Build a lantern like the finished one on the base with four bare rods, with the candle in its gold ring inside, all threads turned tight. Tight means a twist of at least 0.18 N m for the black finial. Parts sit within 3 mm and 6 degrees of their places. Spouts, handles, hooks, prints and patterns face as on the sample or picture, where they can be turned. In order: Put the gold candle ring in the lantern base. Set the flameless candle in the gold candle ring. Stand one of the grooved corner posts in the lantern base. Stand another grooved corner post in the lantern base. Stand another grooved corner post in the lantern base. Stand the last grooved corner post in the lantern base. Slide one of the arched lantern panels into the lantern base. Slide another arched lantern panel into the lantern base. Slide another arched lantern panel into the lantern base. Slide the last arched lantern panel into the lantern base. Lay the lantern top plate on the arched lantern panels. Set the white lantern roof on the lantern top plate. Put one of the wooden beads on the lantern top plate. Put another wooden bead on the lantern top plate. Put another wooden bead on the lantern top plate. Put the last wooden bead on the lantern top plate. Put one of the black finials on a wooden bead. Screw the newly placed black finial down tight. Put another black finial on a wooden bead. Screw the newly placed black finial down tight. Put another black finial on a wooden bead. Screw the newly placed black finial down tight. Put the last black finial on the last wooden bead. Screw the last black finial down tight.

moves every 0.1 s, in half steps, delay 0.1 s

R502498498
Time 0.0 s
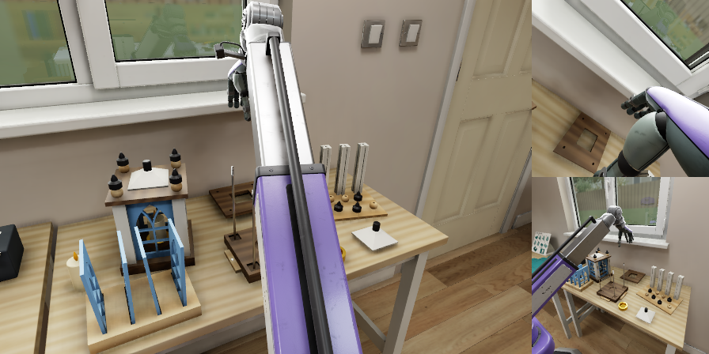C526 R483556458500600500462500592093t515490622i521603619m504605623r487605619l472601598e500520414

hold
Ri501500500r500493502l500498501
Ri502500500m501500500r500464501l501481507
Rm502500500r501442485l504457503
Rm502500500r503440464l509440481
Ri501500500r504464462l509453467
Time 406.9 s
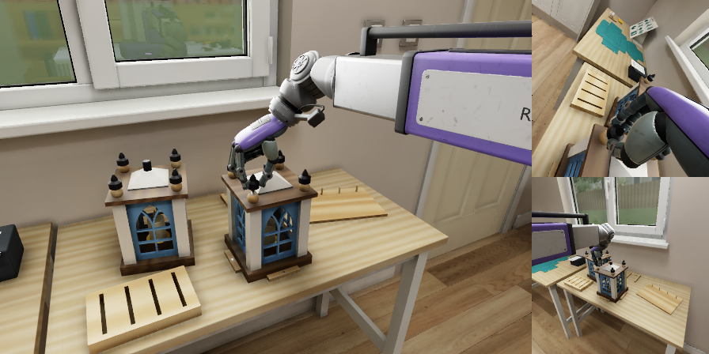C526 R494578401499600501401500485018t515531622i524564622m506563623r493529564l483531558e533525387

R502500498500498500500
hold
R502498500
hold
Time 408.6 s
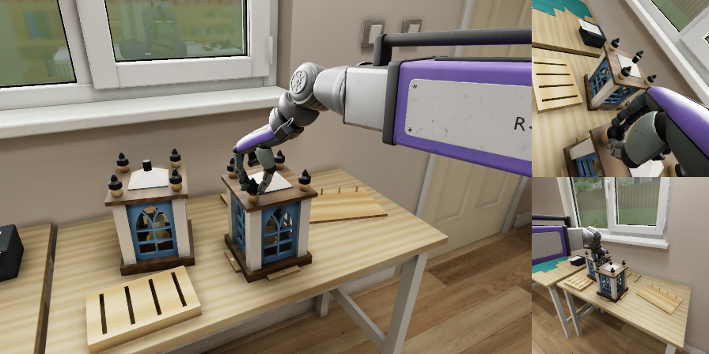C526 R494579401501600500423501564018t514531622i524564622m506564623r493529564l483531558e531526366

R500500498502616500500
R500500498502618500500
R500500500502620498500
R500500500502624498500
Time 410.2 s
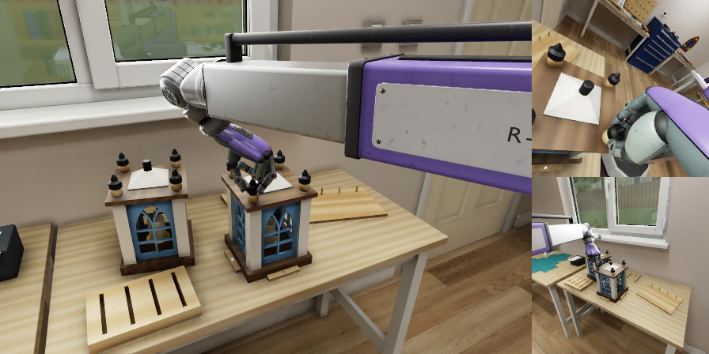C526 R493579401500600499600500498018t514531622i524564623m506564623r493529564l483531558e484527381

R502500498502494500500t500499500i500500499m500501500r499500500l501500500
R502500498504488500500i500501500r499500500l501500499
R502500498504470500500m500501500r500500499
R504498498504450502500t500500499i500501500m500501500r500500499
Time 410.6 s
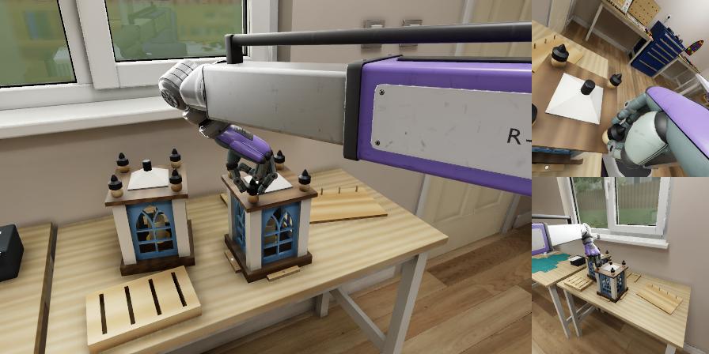C526 R493580401500600501600500508022t514529622i525566623m506566623r492529565l483531558e484527377

R504496498506422502500t500498500i500502500m500502500
R506496498506400502500t500496500i500504500m500504500
R506498498504386502500t500496500r500500502l500500502
R504498498502382502500r500499505l500499505
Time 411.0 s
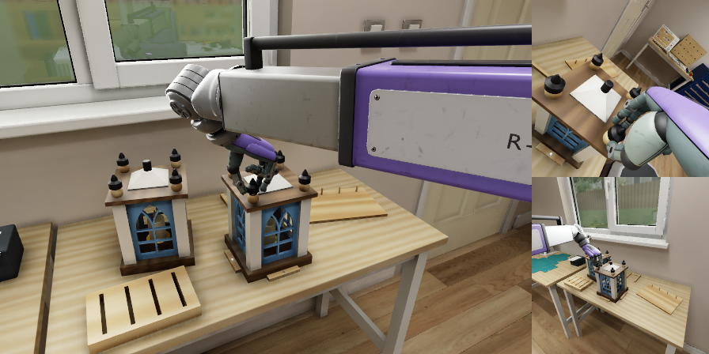C526 R493580401497600503576500565028t514526622i525569623m506570623r493529565l483531558e495527362

R504498500502382502500i499501500r499501509l500501508
R504498500502382502500t501499500i499500500l500501505
R504498500500382500500t501500500r499501505l500501503
R502496500500382498500r499501503l500501502
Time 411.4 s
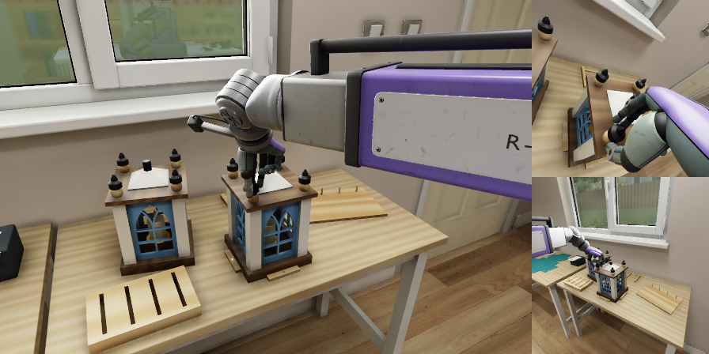C526 R493580401496600499506501600030t515525622i524570623m506570623r492530574l482531565e515527356

R502496502502384496500r500501504l500501506
R502496502504382496500
R502498500506382496500r500501502
R502498500506382496500
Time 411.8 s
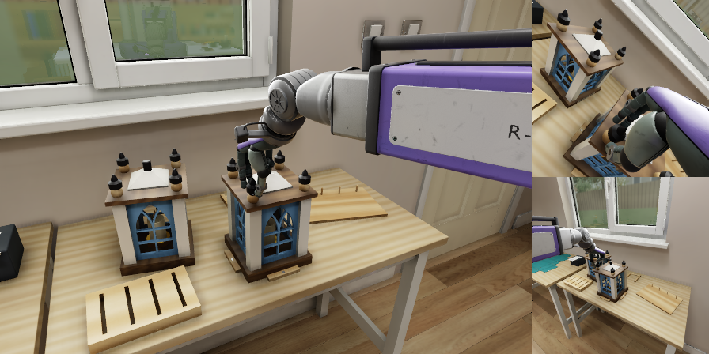C526 R493580401502600500433501574030t515525622i524570623m506570623r492531578l482532570e529526363

R502498500508382498500
R502496500508382500500
R502496500506382502500
R502496500504382502500
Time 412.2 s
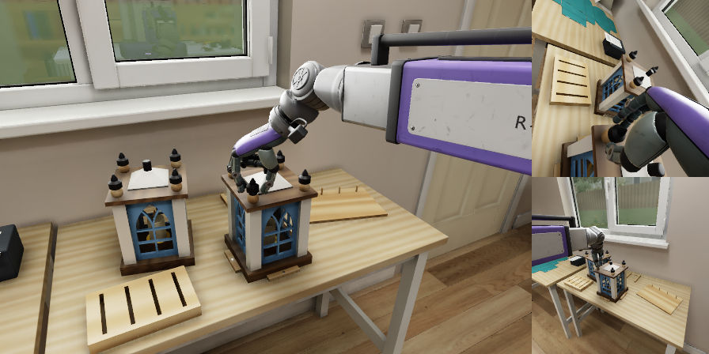C526 R493580401502600507401501514030t515525622i524570623m506570623r491531578l482532570e534527374

R502498502502382502500
R504498502500382502500
R504498502498382500500
R504496502496382498500
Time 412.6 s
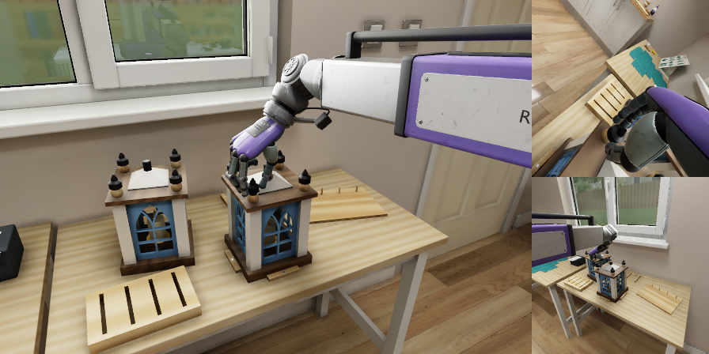C526 R493580401494600508428501431030t515525622i524570623m506570623r491531578l482532570e526527397

R502496502496382496500
R500496502496390494500
R500496500496426494500
hold
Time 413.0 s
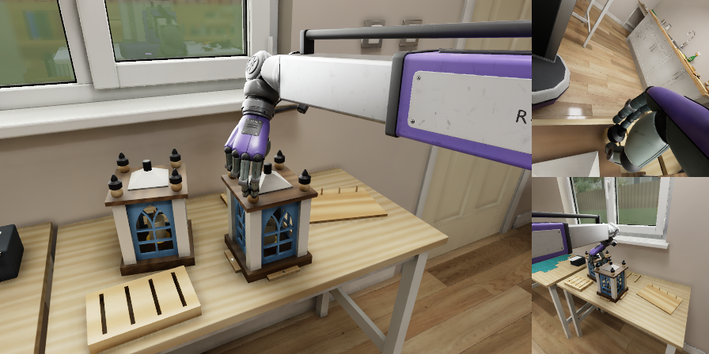C526 R493580401494600502489501401030t515525622i524570623m506570623r491531578l482532570e510527407

hold
R504496500498500500500
hold
R502498500
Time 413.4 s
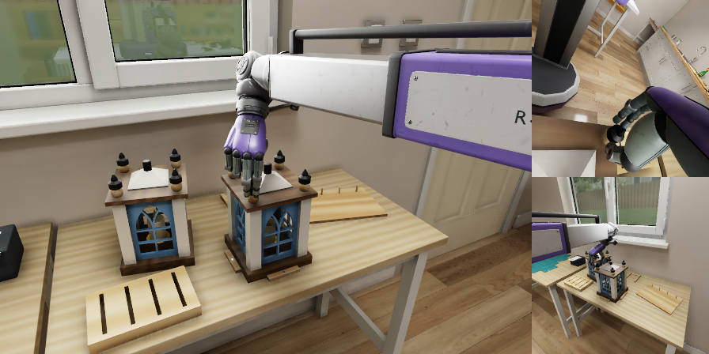C526 R493579401494600500492500400030t515525622i524570623m506570623r491531578l482532570e509527408

Rt500504500i500498500m500495499
Rt500505500i500496500m500494499
Rt500505500m500494500
R504498500500502500500t500504500i500496500m500496500
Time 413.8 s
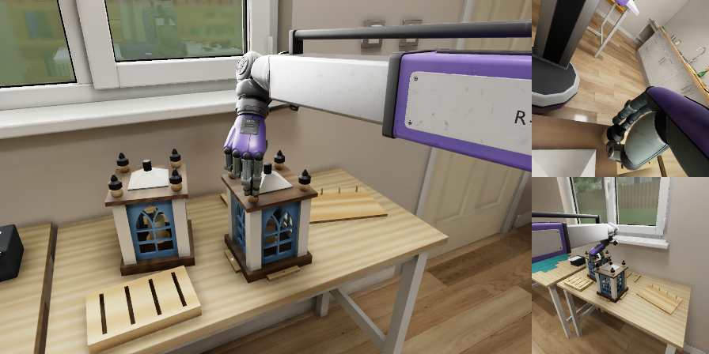C526 R493579401494600500492500400022t515529622i524567623m506565623r491531578l482532570e509527408

R504498500500504500500t500499500i500496500m500501500
R504498498500506500500i500496500m500501500
R502498498502514502500t500504499i500499500m500497499
R502498498502528502500t501511497i499496499m500493498r500499497l501500498
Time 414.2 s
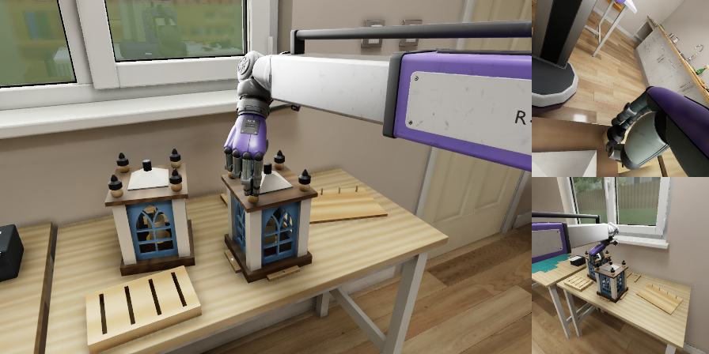C526 R493579401494600501487500401021t515528622i524564623m506565623r491531578l482532570e510527408

R502498500502552504500t501512497r500499496l502499496
R504498498502576504500t502513496i499495499m500493498r500499496
R504498498502598504500i499494499r500499496l502499496
R502498496500612502500t502514495i499492498m499492497r500499496l501499496
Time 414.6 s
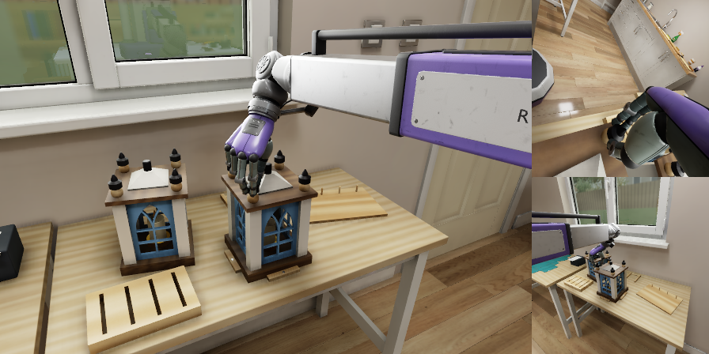C526 R493580401494600505443501418018t515531622i524564623m507564623r492530574l483531566e522527402

R502498498500620502500t502516495m499491497r500499496l501499496
R500498498500620500500t502517494i498491498m499490496r500499496l501499496
R500498498498622500500i498492498r500499496l501500497
R500498498496622500500r500499496
